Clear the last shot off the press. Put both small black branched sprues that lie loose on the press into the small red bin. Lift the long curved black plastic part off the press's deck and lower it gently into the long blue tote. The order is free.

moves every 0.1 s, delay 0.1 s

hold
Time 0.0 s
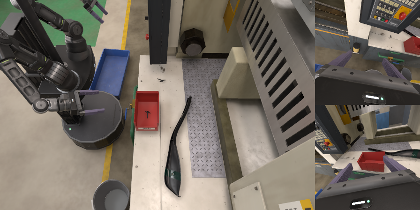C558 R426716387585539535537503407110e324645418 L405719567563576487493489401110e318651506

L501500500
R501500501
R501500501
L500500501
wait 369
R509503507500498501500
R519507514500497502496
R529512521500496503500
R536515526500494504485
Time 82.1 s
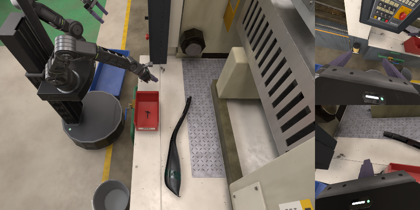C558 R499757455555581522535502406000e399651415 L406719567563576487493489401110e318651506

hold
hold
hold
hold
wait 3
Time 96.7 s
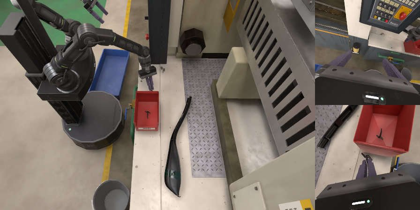C558 R490773448518590460409500458007e412663450 L406719567563576487493489401110e318651506

hold
hold
hold
hold
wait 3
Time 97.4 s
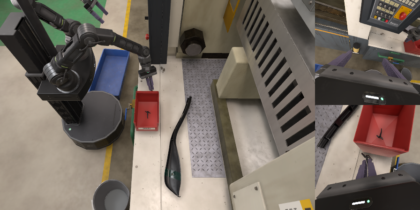C558 R490773448518590460409500458007e412663450 L406719567563576487493489401110e318651506

hold
hold
hold
hold
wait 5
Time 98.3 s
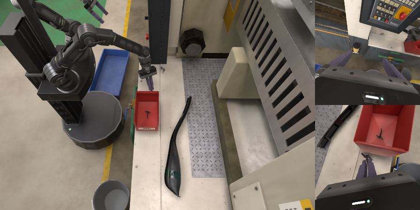C558 R490773448518590460409500458007e412663450 L406719567563576487493489401110e318651506

hold
hold
hold
hold
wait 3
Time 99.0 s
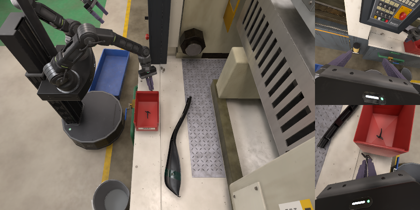C558 R490773448518590460409500458007e412663450 L406719567563576487493489401110e318651506

hold
hold
hold
hold
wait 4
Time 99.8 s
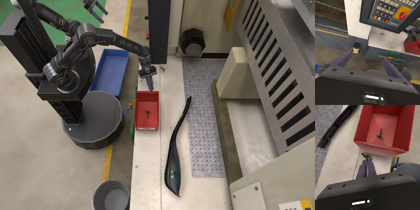C558 R490773448518590460409500458007e412663450 L406719567563576487493489401110e318651506

hold
hold
hold
hold
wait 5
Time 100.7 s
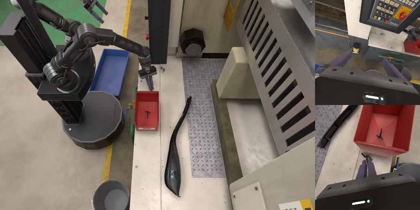C558 R490773448518590460409500458007e412663450 L406719567563576487493489401110e318651506

hold
hold
hold
hold
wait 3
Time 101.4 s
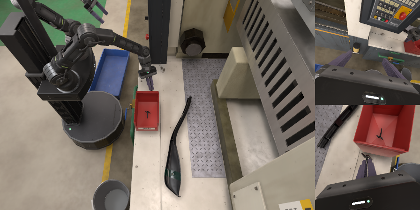C558 R490773448518590460409500458007e412663450 L406719567563576487493489401110e318651506

hold
hold
hold
hold
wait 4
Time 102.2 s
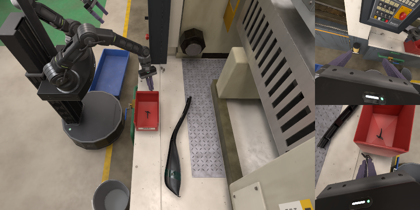C558 R490773448518590460409500458007e412663450 L406719567563576487493489401110e318651506

hold
hold
hold
hold
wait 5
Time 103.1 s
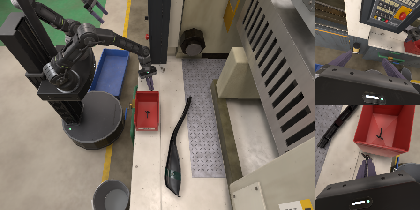C558 R490773448518590460409500458007e412663450 L406719567563576487493489401110e318651506

hold
hold
hold
hold
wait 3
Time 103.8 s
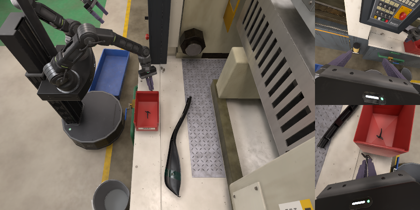C558 R490773448518590460409500458007e412663450 L406719567563576487493489401110e318651506

hold
hold
hold
hold
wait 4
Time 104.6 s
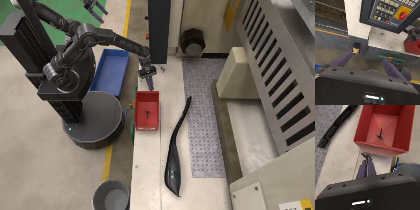C558 R490773448518590460409500458007e412663450 L406719567563576487493489401110e318651506

hold
hold
hold
hold
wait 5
